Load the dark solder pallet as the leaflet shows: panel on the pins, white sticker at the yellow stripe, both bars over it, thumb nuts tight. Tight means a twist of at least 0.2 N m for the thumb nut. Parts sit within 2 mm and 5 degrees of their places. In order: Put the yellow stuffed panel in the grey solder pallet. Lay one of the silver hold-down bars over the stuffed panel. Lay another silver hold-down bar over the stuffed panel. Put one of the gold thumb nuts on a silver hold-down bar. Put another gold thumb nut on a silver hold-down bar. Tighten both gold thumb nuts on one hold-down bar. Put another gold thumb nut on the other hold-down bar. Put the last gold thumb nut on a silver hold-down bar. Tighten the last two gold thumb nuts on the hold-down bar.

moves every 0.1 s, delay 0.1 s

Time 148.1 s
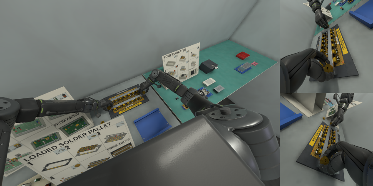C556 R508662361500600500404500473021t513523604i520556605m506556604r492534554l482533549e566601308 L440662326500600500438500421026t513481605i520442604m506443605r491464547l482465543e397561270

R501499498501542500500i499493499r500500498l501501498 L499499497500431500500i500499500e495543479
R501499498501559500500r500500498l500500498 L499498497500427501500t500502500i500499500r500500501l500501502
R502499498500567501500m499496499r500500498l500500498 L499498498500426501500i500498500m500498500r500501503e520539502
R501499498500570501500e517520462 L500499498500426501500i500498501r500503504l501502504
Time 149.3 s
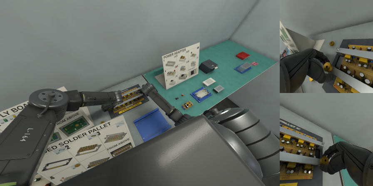C556 R507662361499600499508501600019t513523604i520556606m505555605r492535548l482534543e558621281 L440662325501600500600499501034t512484604i520438605m506437605r492466555l482467549e423570283

R500499498501546498500i499494498r500501499l500501499e414503478
R500499496500530498500e436498484
hold
hold
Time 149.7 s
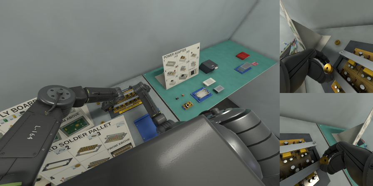C556 R508662361499600501553500585019t513524604i520556606m505555605r492535547l482535542e535623274 L440662326500600500598500519034t512484604i520438605m506437605r492466556l482467549e429569285

hold
hold
R500499498t501511497i499492498r499501500
Rt501510498i499493498m500497499 Lt500499500i500502500l501501501
R500499498500501500500t500504499i499497499m500499499 Lt500494500i500506500m500506500
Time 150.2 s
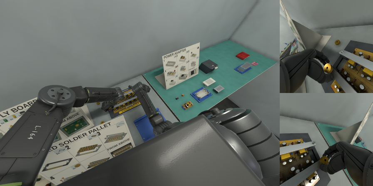C556 R508662361500600500556500583019t513524604i520556606m505555605r492536547l482535542e530623273 L440662326500600500598500519034t512484604i520438605m506437605r492466556l482467550e429569286

Rt500499500i500501500m500501500r501499500 L500499499500501500500t500489500m500511500
Ri500501500 Lt500491500i500506500
Rt500498500i500501500m500501500 Lt500501500i500506500m500505500
R500499499500486500500t500498500i500502500m500502500e520503502 Lt501497499i499502499m500501499l500500499
